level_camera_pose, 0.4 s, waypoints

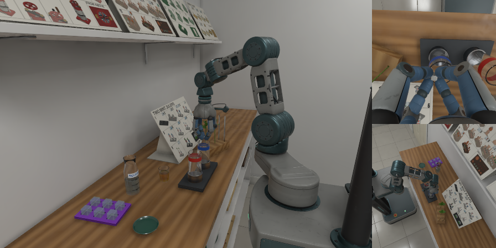R 80 393 1040, 0 100 0, -90 0 -43, 12, tips 0 -15 157, 16 0 157, 0 16 157, -16 0 157. Base. Camera 564, -1 31 95, 100 2 0
R520598510500600500410500457012t500500500i500500500m500500500r500500500 B500500500

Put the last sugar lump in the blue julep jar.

R520600510500600500410500456000t500504498i494500498m500492497r506500497
